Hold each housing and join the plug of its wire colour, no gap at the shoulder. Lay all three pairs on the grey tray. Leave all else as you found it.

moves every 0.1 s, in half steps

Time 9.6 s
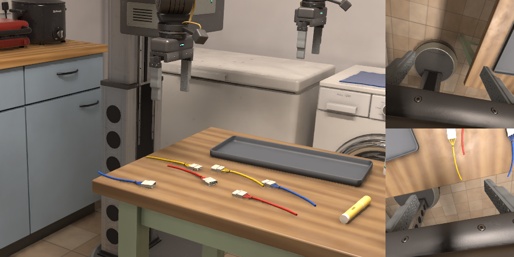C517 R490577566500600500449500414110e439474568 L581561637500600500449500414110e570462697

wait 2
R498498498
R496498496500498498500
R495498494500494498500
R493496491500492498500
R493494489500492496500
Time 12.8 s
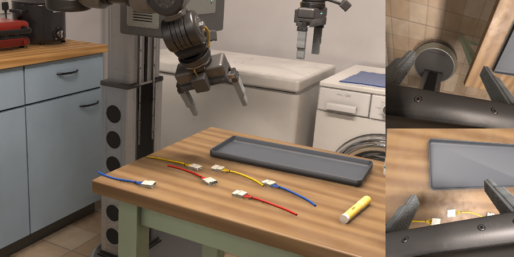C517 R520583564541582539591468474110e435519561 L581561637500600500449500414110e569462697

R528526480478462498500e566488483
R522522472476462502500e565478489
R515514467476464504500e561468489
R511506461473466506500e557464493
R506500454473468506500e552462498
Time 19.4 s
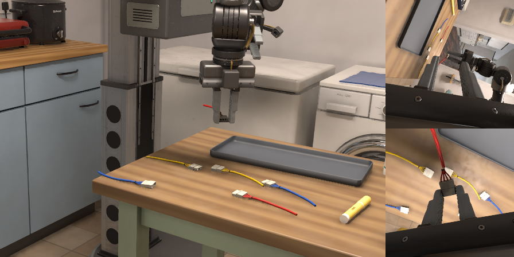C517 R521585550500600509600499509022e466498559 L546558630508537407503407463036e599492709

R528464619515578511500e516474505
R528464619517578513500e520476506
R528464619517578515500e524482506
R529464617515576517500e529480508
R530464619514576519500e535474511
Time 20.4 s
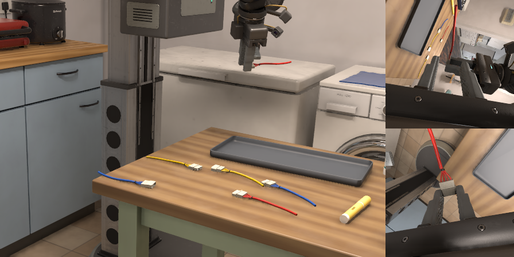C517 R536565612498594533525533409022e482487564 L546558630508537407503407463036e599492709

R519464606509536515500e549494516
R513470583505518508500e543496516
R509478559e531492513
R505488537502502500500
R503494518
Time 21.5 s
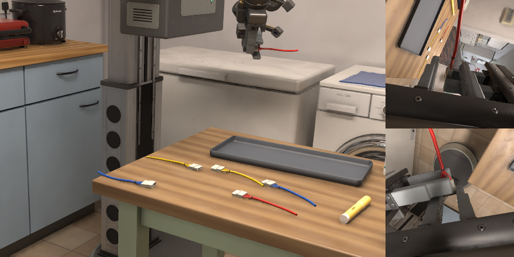C517 R540558632498593537507537408022e492484568 L546558630508537407503407463036e599492709

R502502500502504496500
R500502500 L500500500500500500469
R500502502500502498500
hold
L500498500500500500500
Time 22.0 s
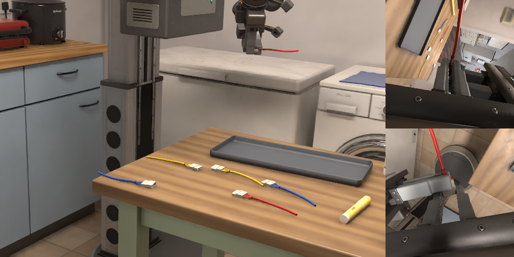C517 R540558632500593538506538408022e491485567 L546558630507537408503407463006e599492709

R500500500500500498510 L500498500
R500500500500500498508
hold
hold
hold
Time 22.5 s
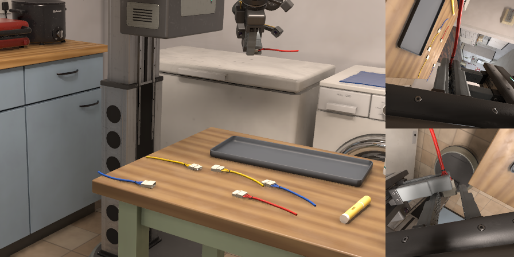C517 R540558632501593538507538408032e491485567 L546558630507537408503407463006e599492708

R494498500
R484498499
R472498494500498500500
R463500485500492498500
R469508461497480492500
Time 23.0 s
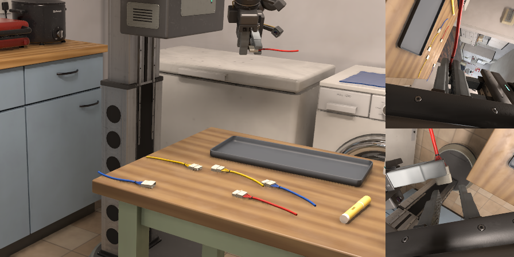C517 R534558629500593538511537408030e486486566 L546558630507537408503407463006e599492708

R479520434493464485500
R492532405491448481500
R497542385488436479500e463514487
R498544375488430477500e470508494
R498544371486426477500
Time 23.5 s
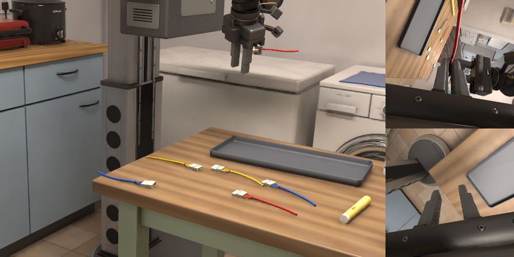C517 R532568601500595530563523426030e475490562 L546558630507537408503407463006e599492708

R498544375486428479500
R498544375486428481500
R500544372485426483500
R500544372485426485500
R500546372485426485500e514504501
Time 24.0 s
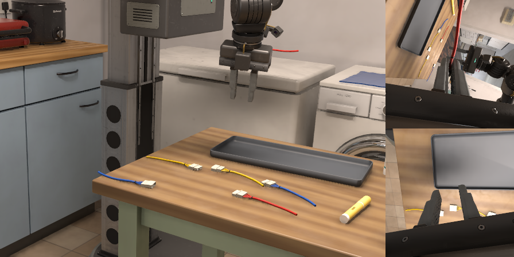C517 R532578572500598520596506474030e473494561 L546558630507537408503407463006e599492708

R498544371485424485500e522500504
R498542373485426487500e532506505
R500542372485426491500e538526503
R500544372485424493500e548542504
R502546374487424493500e559550509
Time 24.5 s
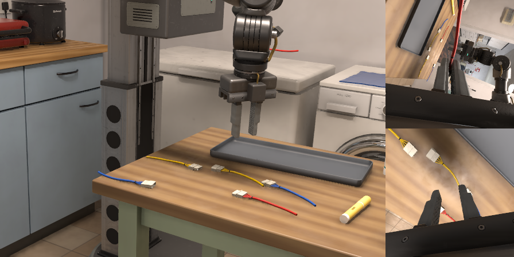C517 R531591535499600508588496548030e482499562 L546558630508537408503407463006e599492708

R502550380488430495500e573564514
R501552390488436497500e586574525 Le504504500
R501550418490450497500e582582533
R503544442490464497500e564580531
R504532470494482500500e534554523
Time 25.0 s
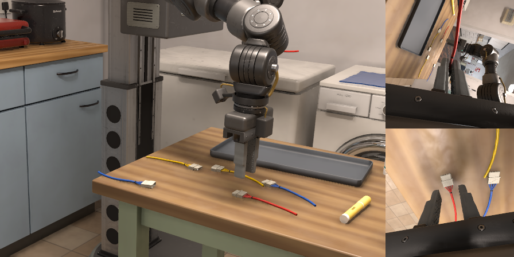C517 R530603513500600502558499581030e502518568 L546558630507537408503407463006e599492709

R503518488496492500500e515526509
Re504510502
hold
hold
hold
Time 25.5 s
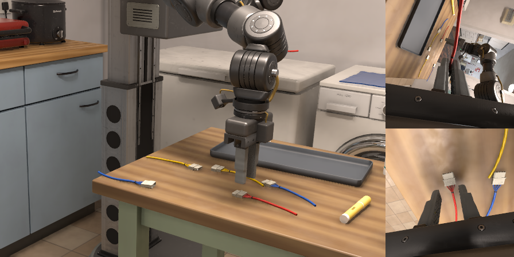C517 R531605512500600500555500583030e504521570 L546558630507537408503407463006e599492709

R502500500
hold
R500502500
R500506502
R500516502
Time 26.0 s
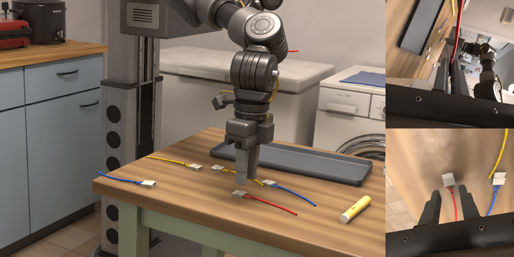C517 R531606512500600500555500583030e504522570 L546558630507537408503407463006e599492709

R500530502
R500538502
R500534500
R500526500
R500512500
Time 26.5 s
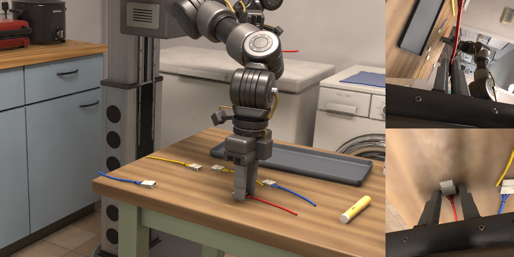C517 R531615512500600500555500583030e505529571 L546558630507537408503407463006e599492709

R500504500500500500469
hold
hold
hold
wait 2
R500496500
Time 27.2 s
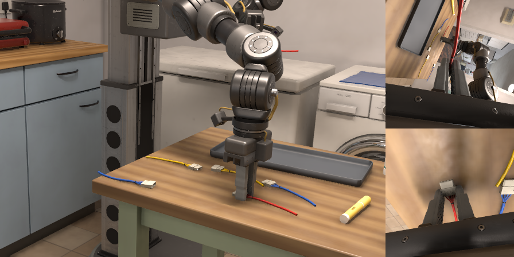C517 R531615512500600500555500583020e505529572 L546558630507537408503407463006e599492709

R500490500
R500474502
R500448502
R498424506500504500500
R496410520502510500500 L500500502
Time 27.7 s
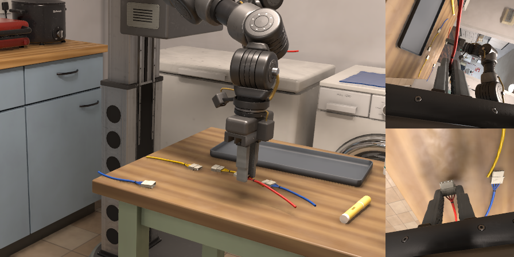C517 R531602512500600500557500582022e503520569 L546558630507537408503407463006e599492709

R496412544506524500500
R494426574508542503500
R492438600510558503500e398436468
R493450614510568503500e411440479
R492460624511572507500e433446491
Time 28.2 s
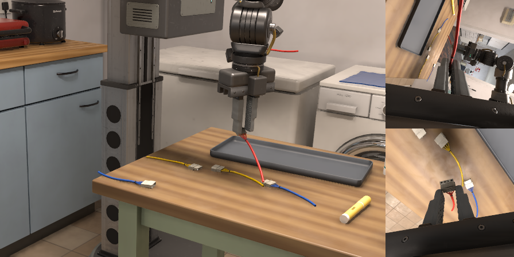C517 R529585535500600506588497547020e481501561 L546558630507537408503407463006e599493709

R491466630513576509500e446458496
R491466630515576509500e460466499
R491466630515576511500e466474499
R490466626515574513500e476474502
R492466626513574515500e484478503
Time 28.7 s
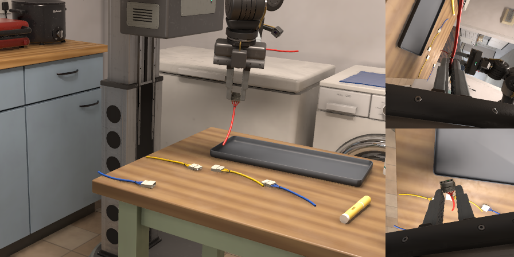C517 R527576568499599517598504481020e470491561 L546558630507537408503407463006e599493709

R494466628513574515500e490476505
R491464630513574517500e496478506
R492464628514574519500e502484504
R491464630514574521500
R492466628514572523500
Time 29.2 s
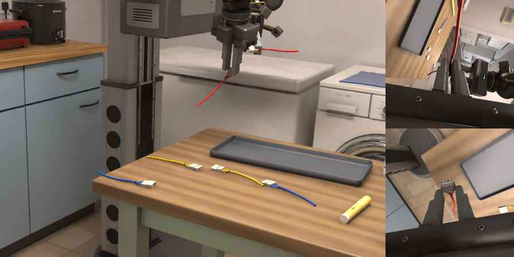C517 R526566601499596527563522426020e469486562 L546558630507537408503407463006e599493709

R494466628514572525500
R502466623512568525500
R513470611512562523500
R523476590511548519500
R531484559507530513500
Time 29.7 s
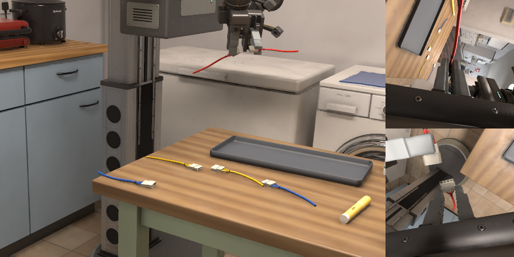C517 R529558628498593536513536407020e480483565 L546558630507537408503407463006e599493709

R529492532505516508500
R519498514
R510500505
hold
hold
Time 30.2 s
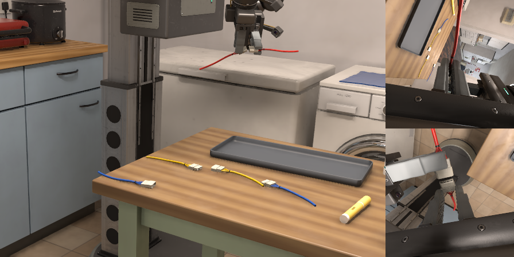C517 R533558631497593538507538408020e486483567 L546558630507537408503407463006e599493709

R500500500
hold
R500500500500500502500
R500498500498498506500
R500498500497494518500
R500496498493486536500
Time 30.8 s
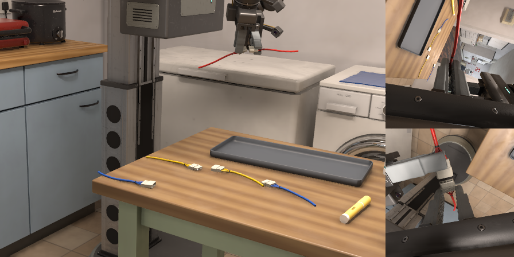C517 R532558631491593536507537407020e489481568 L546558630508537408503407463006e599493709

R502494498492482548500
R504490498492480553500e612454581
R502490500492484546500e595450586 L498500502
R502492500494490530500e565460567 L492498501500502500500
R498496500497494514500e533476539 L488498499
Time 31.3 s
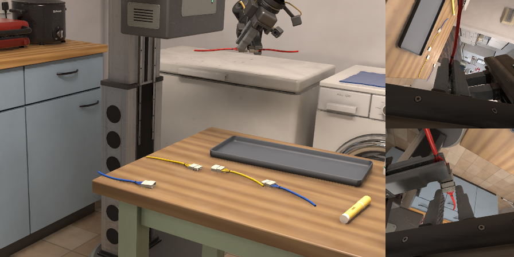C517 R533556630453584527506534406020e513472586 L546558630507537408503407463006e599492708

R498498498 L488500497500504502500
R502500498 L488500497500504502500
R508500499e505492510 L490500497500504502500
R510500501e505492510 L486500499500504502500
R512500503498500498500 L482498501500504502500
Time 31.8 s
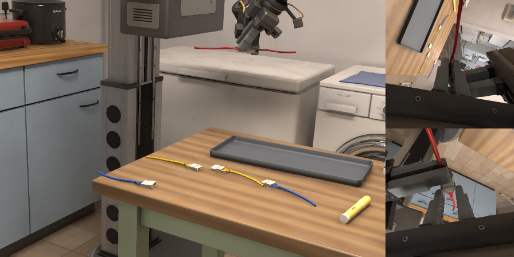C517 R533556630448582526507534406020e515469589 L544558630505537407503407463006e599495709

R514498503 L480498500500506502500
R516498501500502494500 L480498498
R522498502501502492500 L480498498
R526498504501502490500
R528498506 L480498500
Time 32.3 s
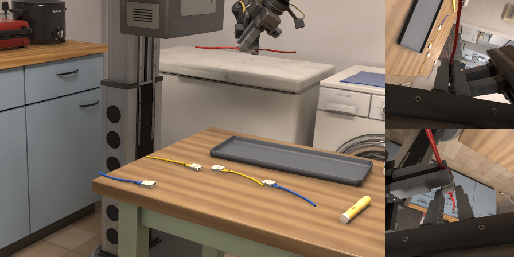C517 R534556630448581525506533406020e516469590 L544558630505537407502407463006e600495709

R530496506501504488500 L484498501500504504500
R534496507 L490498501500502502500
R536496505501504488500 L494498500500502502500
R534496505501502488500 L494498500502500502500
R528496504 L492498499502500502500
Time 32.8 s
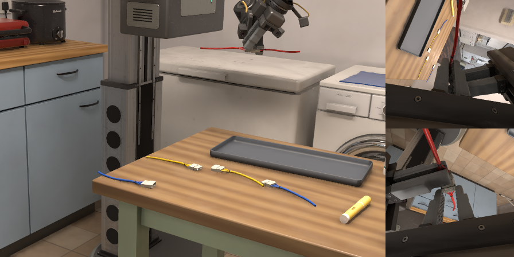C517 R538556631450583526506533406020e518469591 L547558630508537408503407463006e600493710

R520496504503502490500 L490498499500502500500
L488500499
R514498503
R510498503500502496500 L488502499502502502500
R502498500500500498500
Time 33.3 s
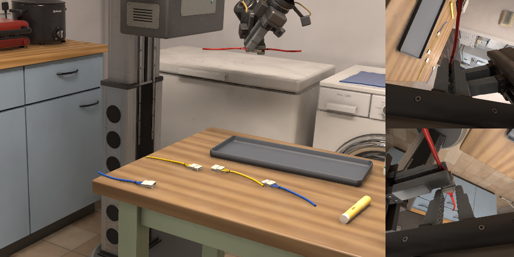C517 R539556631451583526507533406020e517469591 L548558630509537408503407463006e599492709

R496498500500500500500 L486500497
R492500499500500502500
R494500500500498502500
R496500500500498502500
R496500500
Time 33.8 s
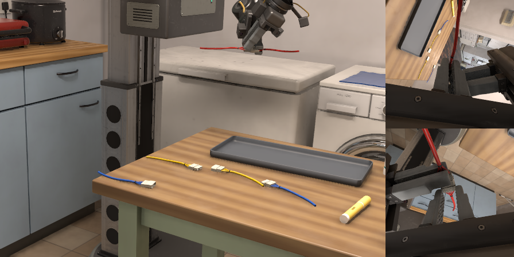C517 R537556630450582526507533406020e517469591 L547558630509538408503407463006e598491708

hold
R496500500
hold
hold
R502500502502496498500 L494500500500502502500
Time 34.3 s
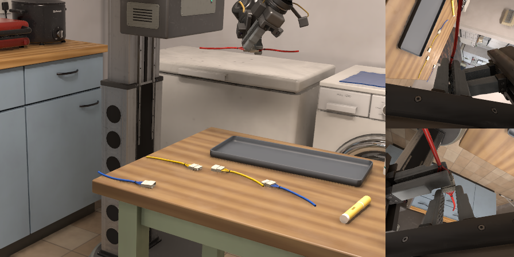C517 R537555630450582526507533406020e517469591 L546558630508538408503407463006e598491708

R504498502504494494500 L486500499500506502500
R510498505505496492500 L480500498500508502500
R518496505503500490500 L474498498500508504500
R524496506503502490500 L468498497500508504500
R526494506503502488500 L462498495500510504500e495512490
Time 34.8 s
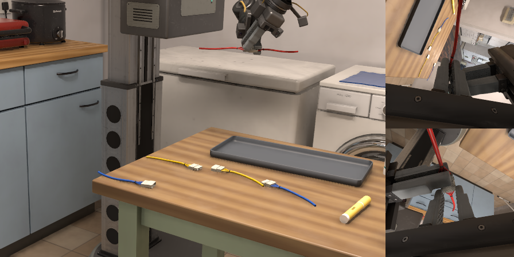C517 R537556630450583526509535407020e517469590 L546558630507537407503407463006e600494709

R528494506503502486500 L460500495e497512492
R529494508 L460500495500512506500e498512494
Le498512494
L478496498e500506498
R516500503 L480494498e496500496
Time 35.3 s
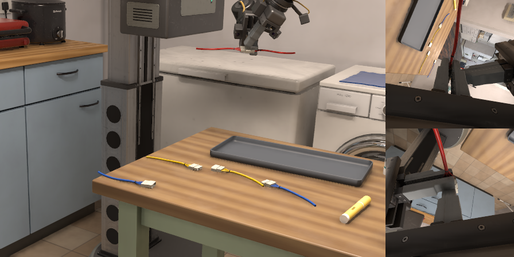C517 R538555631452584526510535407000e516469590 L543558630504537407504407463006e600495709

L480496498500506500500e495500494
Le498502496
hold
R516500503 L480494498500506502500
hold
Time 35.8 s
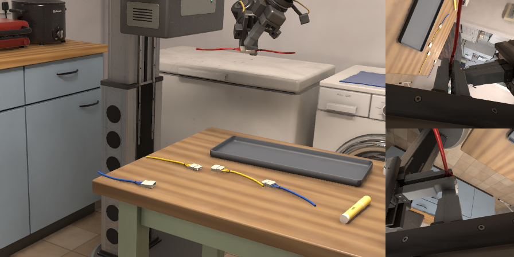C517 R538555631453584527510535407000e516469590 L543558630504537407503407463006e599495708

hold
R500500500500500500500 L500500500500500500500
hold
hold
hold
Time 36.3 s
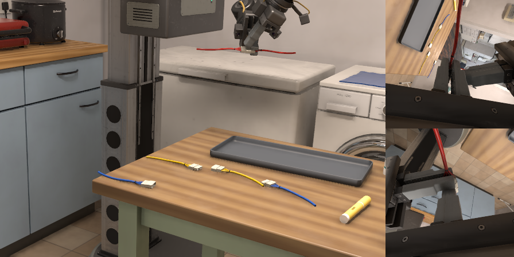C517 R538555631452584527510535407000e516469590 L544558630504537407503407463006e599495709

hold
R498502500 L500496502
R496504500 L502494502500498498500
R502502500500500496500 L496494500500500500500
R508500503500500494500 L486496497498504502500
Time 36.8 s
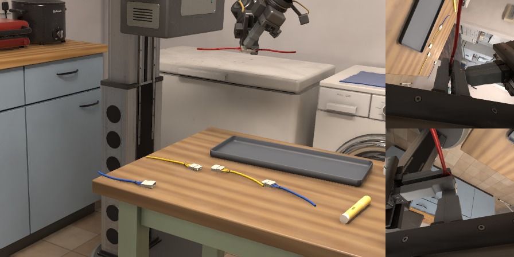C517 R538555631453584527510535407000e516469589 L544558630505538408503407462006e598492708

R514500505500502494500 L480498498498506502500
R520498506502502494500 L476498498500508502500
R520498506 L472496498
R520498506501500492500 L468496497500510502500
hold
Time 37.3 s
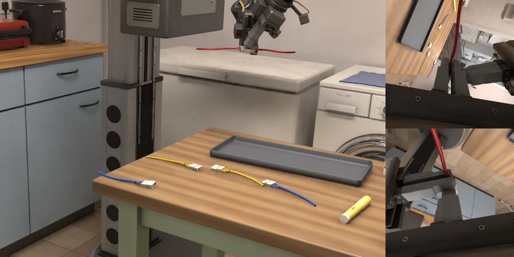C517 R538555631453584527510535407000e515469589 L543558630505537407503407463006e599495708

hold
R520498504502500494500 L478496498500506502500
R514498503502500496500 L486496499
R506500500500500498500 L494496498500502500500
R500502498500498500500 L504496500500498498500
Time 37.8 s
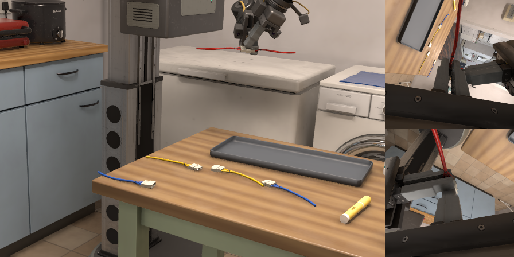C517 R538555631453584527510535407000e516469590 L543558630504537407504407463006e600495709

R496502498500498502500 L512496501500496498500
R492504497 L516496501500496498500
R492504499500500502500
L510496501
hold
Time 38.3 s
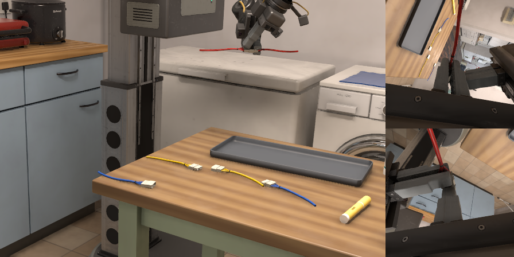C517 R537555630451583527510536407000e516470590 L546558630507538408503407462006e599492709

L504498500
hold
hold
R498500500500500496530
R498498500501504490500
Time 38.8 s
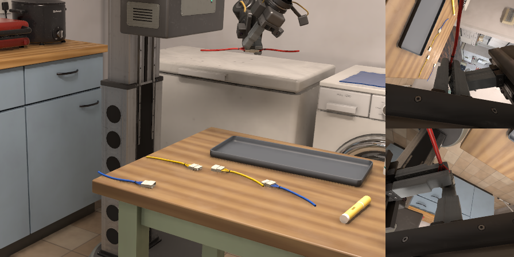C517 R537555630452584527511536407000e516469589 L546558630507538408503407463006e599492709

R496498498501508484500
R498498500504512476500
R498498500504514470500
R500498500505516466500
R500500502505516466500
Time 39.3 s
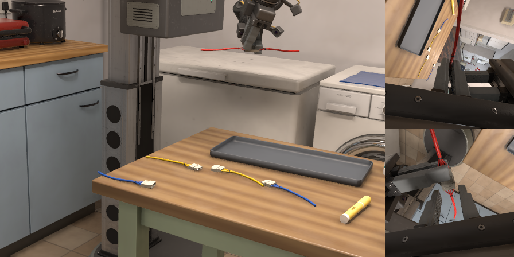C517 R537555630475591533508536407030e501472577 L546558630507537408503407463006e599492709

R500500502504516470500
R500502502504512476500
R502504502504510480500e459508481
R502506504501506486500 Le491486493
R500506506501504492500 Le491486493
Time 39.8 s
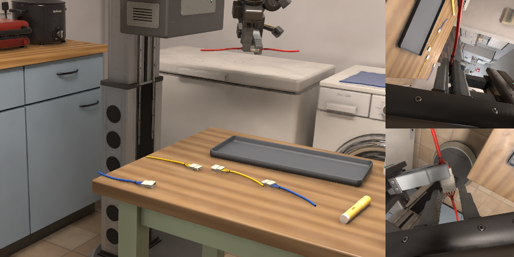C517 R537556631498593537506537407030e488475570 L546558630507537408503407463006e599492709

R500510506 Le494494496
R500510504 Le498500498
R502508502 Le500504498
R500504502 Le500502500
R500502502 Le500502500
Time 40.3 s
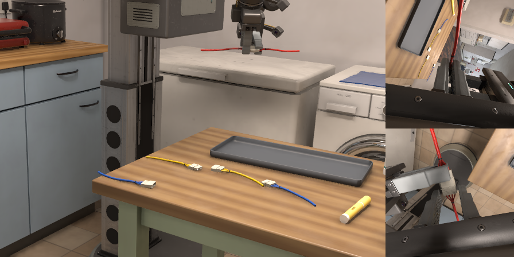C517 R537558632499593537506537407030e488477569 L546558630507537408503407463006e598491708

Le500500500
Le498500498
Le500500500
Le500504498
Le500500500
hold
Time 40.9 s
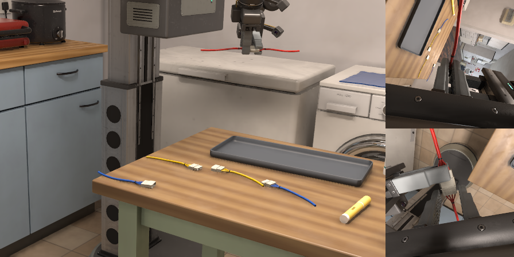C517 R537558632499593537506537407030e488477569 L546558630507537408503407463006e598491708

R502500500
R504500498
R502500498500500500470
hold
hold
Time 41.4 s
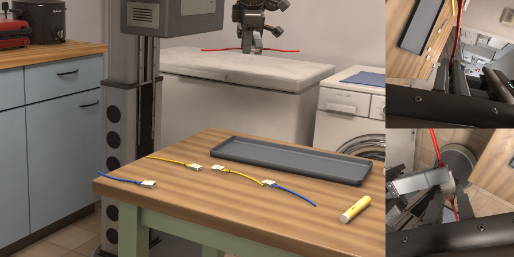C517 R538558632499593537506537407021e488477569 L546558630507537408503407463006e598491708

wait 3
R502500500 L498500500
R504500502500500498500 L492500499500502500500
R508498503500502496500 L486500499
R514496503500502494500 L480498498500504502500
R518496503501502492500 L476498498500506504500
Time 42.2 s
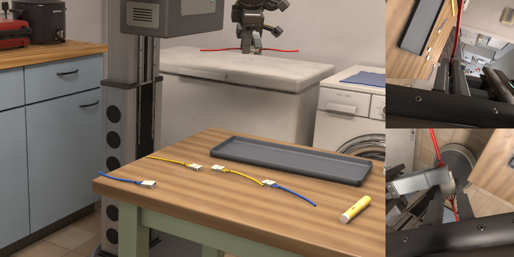C517 R537558631499593537507537407020e488477569 L546558630508537408502407463006e598490708

R522496506501504492500 L470500498500508504500
L470500498
L470498498500508506500
L474498498
R520496504 L480498498500504504500
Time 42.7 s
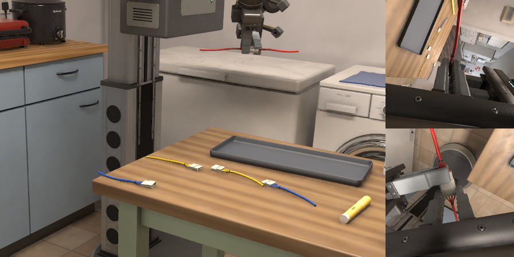C517 R537558632499593536506536407020e489477570 L546558630507537407503407463006e599493709

R516496503502502494500 L486498499500502502500
R510498503502502496500 L492498499502500502500
R506498500500502498500 L496498502500500500500
R502500500500500500500 L500498500500498500500
R500502500 L504500502
